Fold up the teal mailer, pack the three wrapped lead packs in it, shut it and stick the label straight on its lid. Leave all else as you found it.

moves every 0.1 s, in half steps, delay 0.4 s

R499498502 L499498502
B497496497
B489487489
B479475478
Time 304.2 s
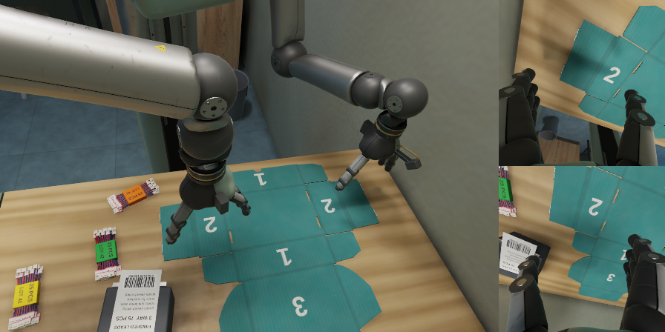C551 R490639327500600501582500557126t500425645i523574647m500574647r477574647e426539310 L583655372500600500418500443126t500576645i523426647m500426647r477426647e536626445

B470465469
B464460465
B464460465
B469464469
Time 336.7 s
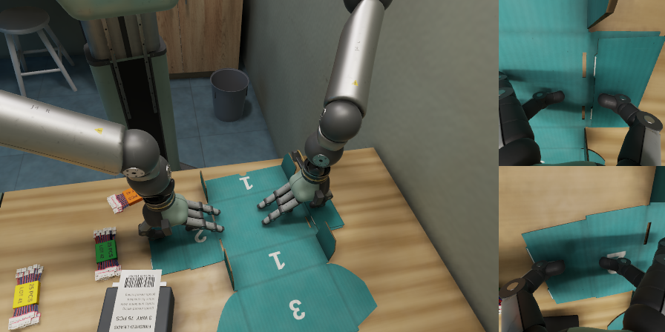C551 R470678338511599503596489525045t500468627i523602629m500531630r477602629e399571327 L547679359501600500597499525044t500531629i523398630m500469631r477397629e564569419

Rt500498504
Rt500498504
Lt500502503
hold
R507510504t500497504
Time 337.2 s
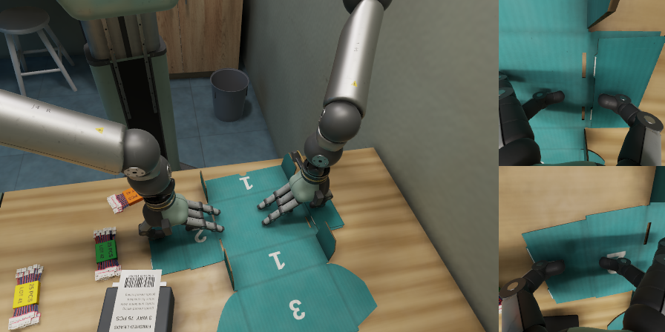C551 R470678338511599503596489525045t500468628i523602629m500531630r477602629e399571327 L547679359502600500597498526045t500531628i523398630m500469631r477397629e564569419

R521508506
R531504509t500498504
R530498511 Lt500502503
R526490510t500501503
R519478508
R515470507t500502500e511478497
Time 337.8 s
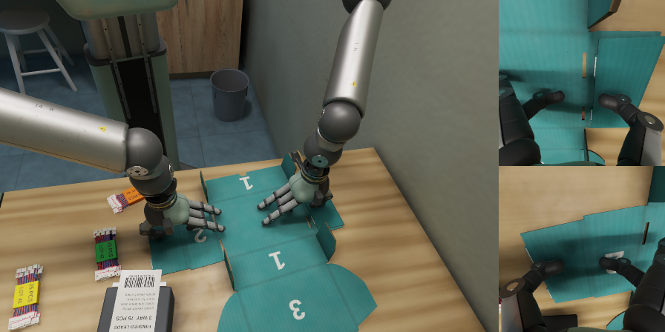C551 R473678338510599502596489525048t500465629i523602629m500531630r477602629e403571327 L547679359502600500597498526045t500532628i523398630m500469630r477397629e563569418

R515468507t500502498e513476498 Lm500501500
R519470506t500502497e512486502
R522474505e518488503
R524478505e524488505
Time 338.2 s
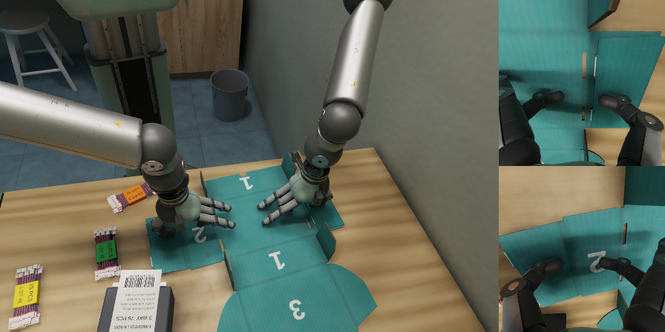C551 R478675340511599503596488525047t500465632i523602629m500531630r477602629e405569328 L547679359501600500597498526045t500531628i523398630m500469630r477397629e564569419

R527480508t500500499e523494507
R529482509e527494508 Lt500502503
R529486509
R531490509
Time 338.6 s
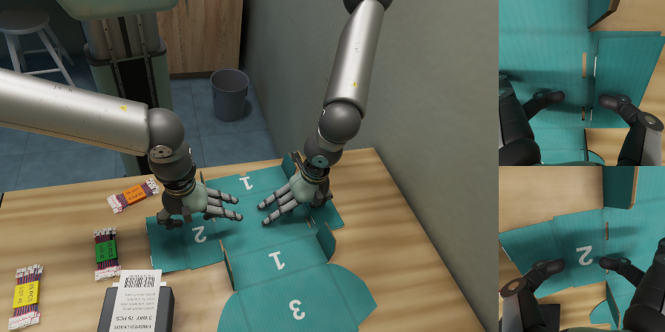C551 R482669341512599503596488525045t500468630i523602629m500531630r477602629e409566328 L547679359502600500597498526044t500531628i523398630m500469630r477397629e564569419

R531492509 Lt500501503
R531496509
R531500509 Lm500499500
R525502508
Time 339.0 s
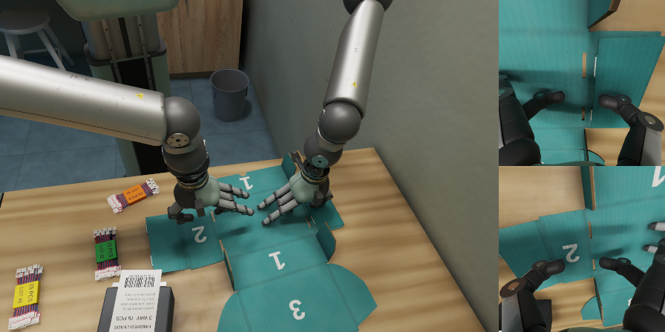C551 R488665343512599503596488525045t500468629i523602629m500531630r477602629e415565330 L547679359501600500597498526044t500531628i523398630m500469630r477397629e564569419

hold
hold
Lm500500501
hold
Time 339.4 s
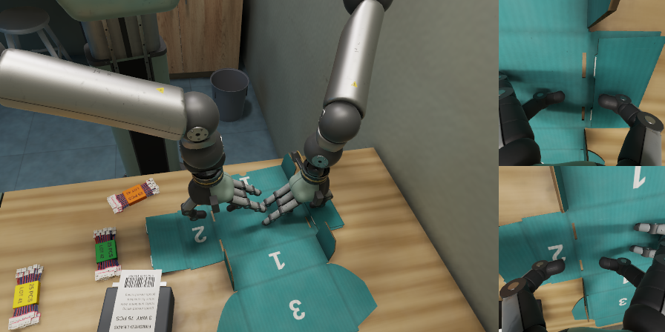C551 R495665344512599503596488525045t500468629i523602629m500531630r477602629e420565332 L547679359501600500597498526044t500531628i523398630m500469630r477397629e564569419

hold
hold
R500500500
hold
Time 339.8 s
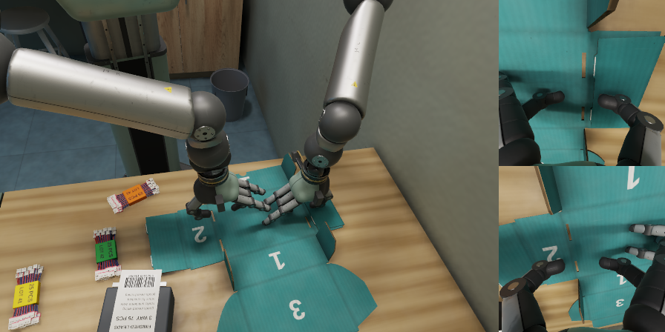C551 R496665345512599503596488525045t500468629i523602629m500531630r477602629e421565333 L547679359501600500597498526044t500531628i523398630m500469630r477397629e564569419

hold
R498500499
hold
R492500498
R469500486500498500500
R442500472500494500500
R428500463500494500500
R425500464500494500500e435486474
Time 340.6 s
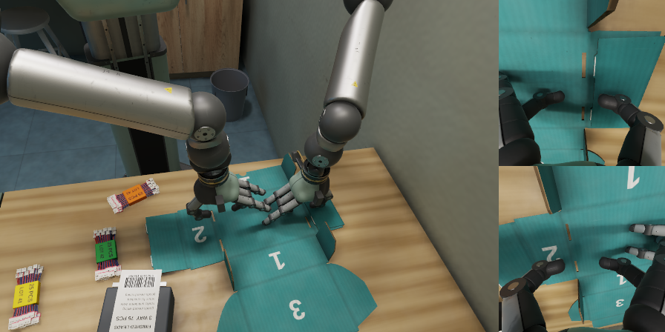C551 R496665345512599503596488525045t500468629i523602629m500531630r477602629e421566333 L548679359501600500597499526044t500531628i523398630m500469631r477397629e564569419

R425502464500494500500
R427502465500496500500 Lm500499501
R426508469
R431516472500498500500
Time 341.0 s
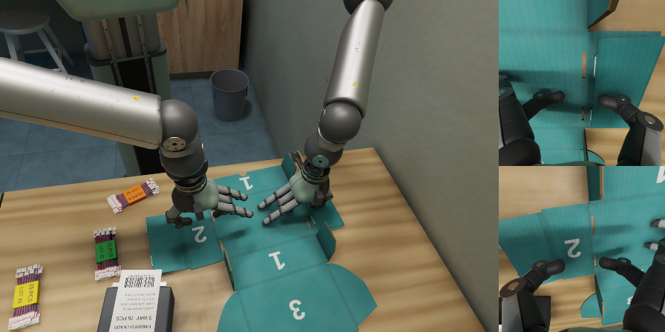C551 R482665338512599503595488529045t500468629i523602629m500531630r477602629e408564327 L547679359501600500597499526044t500531628i523398630m500469631r477397629e564569419

R441536480
R454550486
R477544493
R492530498
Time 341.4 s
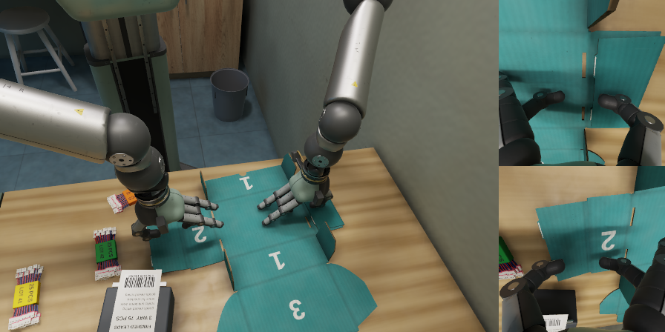C551 R466667331512599503594487532045t500468629i523602629m500531630r477602629e392563324 L547679359501600500597499526044t500531628i523398630m500469631r477397629e564569419

R502524501
R501522503e511510504
R501514503e514504502
hold
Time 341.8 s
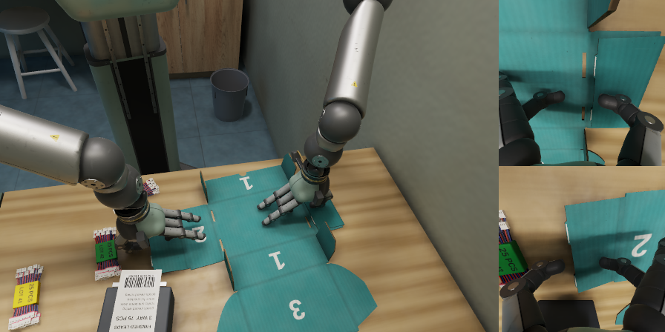C551 R460676329512599504594487532045t500468629i523602629m500531630r477602629e388568324 L547679359501600500597499526044t500531628i523398630m500469631r477397629e564569419

R499506502
Rm500501501 Lm500498501
R501504503
R513504506t500499502
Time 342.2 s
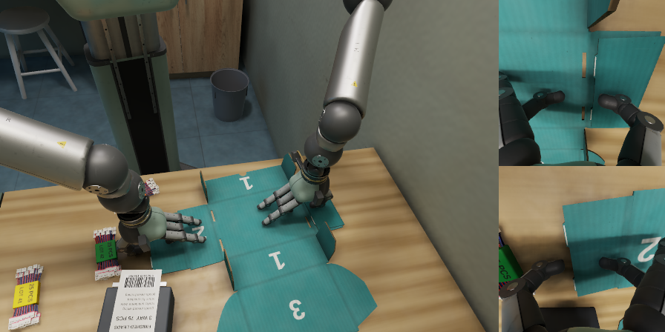C551 R461679329512599503594488532045t500468628i523602629m500530630r477602629e390569325 L547679359501600500597499526044t500531628i523398630m500469631r477397629e564569419

R526502510
R529496513m500501501 Lt500501503
R527490513t500500502
R526480510
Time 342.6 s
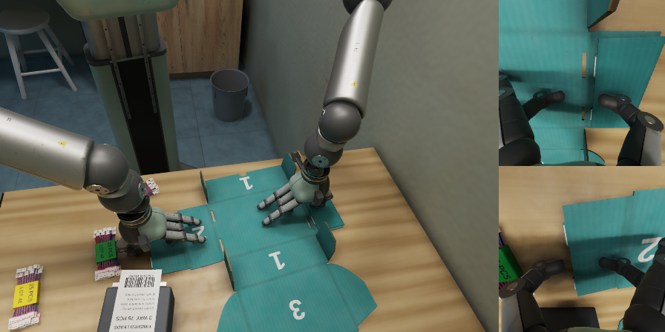C551 R462679329512599503594488532045t500468628i523602629m500531630r477602629e391569325 L547679359501600500597499526044t500531628i523398630m500469631r477397629e564569419

R519472508t500501500m500499500
R517468507t500501499
R517470507
R521472506
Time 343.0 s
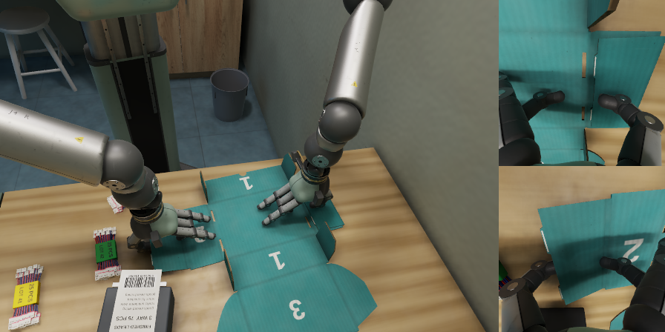C551 R467677331512599504594488532047t500466630i523602629m500532631r477602629e395569325 L547679359501600500597499526044t500531628i523398630m500469631r477397629e564569419

R525474508t500501499
R526478510
R526482510
R530484511
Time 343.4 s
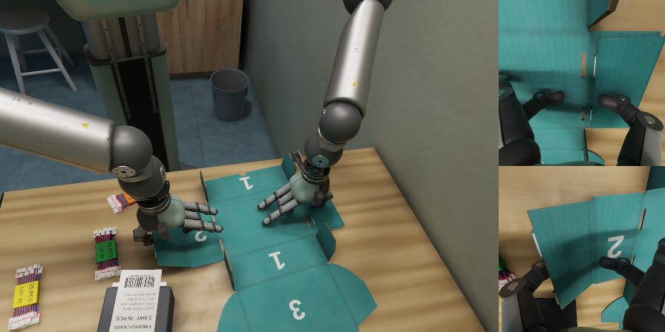C551 R470671333512599504594488532046t500467629i523602629m500531631r477602629e397567325 L547679359501600500597499526044t500531628i523398630m500469631r477397629e564569419

R532486512
R532492512t500502499e535494509
R534496513e539494510
R533500514t500503499 Lm500498500
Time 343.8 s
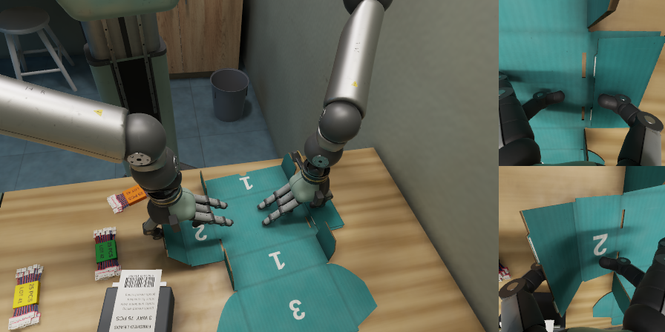C551 R477666335512599504594488532047t500466629i523602629m500531631r477602629e402565326 L547679359501600500597499526044t500531628i523398630m500469631r477397629e564569419

R531502514
R520502508
Rt500504500
hold
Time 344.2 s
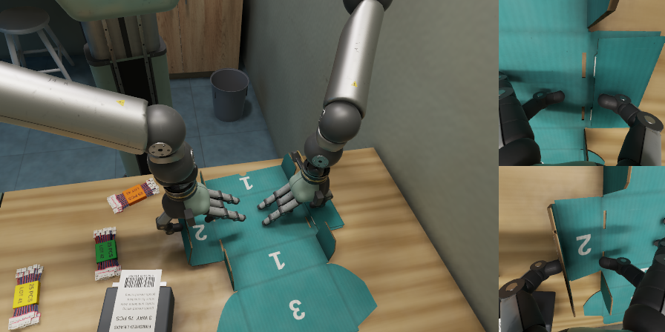C551 R484665337511599503594488532047t500466629i523602629m500531631r477602629e409564328 L547679359501600500597499526044t500531628i523398630m500469631r477397629e564569419

Rt500504500
Lm500500501
hold
hold
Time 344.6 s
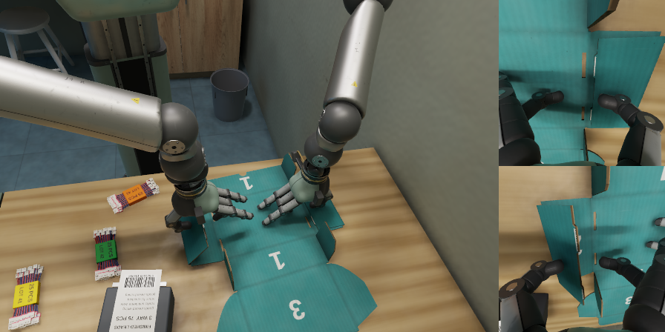C551 R486665338511599503594488532046t500467629i523602629m500531631r477602629e412564329 L547679359502600500597498526045t500531628i523398630m500468630r477397629e564569419

hold
Rt500502500
R481500494
R448498484t500501501 Lm500501500
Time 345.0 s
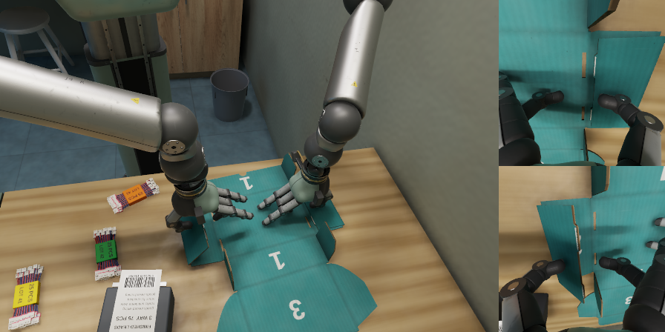C551 R486665338512599503594488532045t500468629i523602629m500531631r477602629e412564329 L547679359501600500597499526045t500531628i523398630m500468631r477397629e564569419

R426498475
R419502471
R427492473t500499500 L501494504498496506500
R443470480e443474489 L510464507496490511500
